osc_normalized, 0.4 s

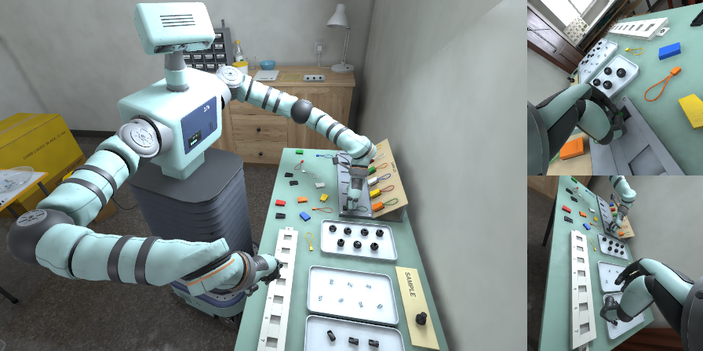R 503 -361 162, 1 0 -100, 50 87 1, 15, tips 14 20 91, 14 59 91, 5 36 62. L 608 75 18, -6 -3 -100, -25 97 -1, 0, tips 15 -29 91, 15 -46 93, 6 -36 59. Base. Camera 659 -618 688, -37 69 -62, 90 42 -6

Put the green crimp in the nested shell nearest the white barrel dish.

[0.000, 0.000, 0.000, 0.000, 0.000, 0.000, 0.63, 0.000, 0.000, 0.000, 0.000, 0.000, 0.000, 0.000, 0.000, 0.000, 0.000, 0.000, 0.000, 0.000, 0.000, 0.000, 0.78, -0.001, 0.027, 0.001, -0.006, -0.048, 0.000, 0.000, 0.000, 0.010, 0.000, 0.000, 0.000]
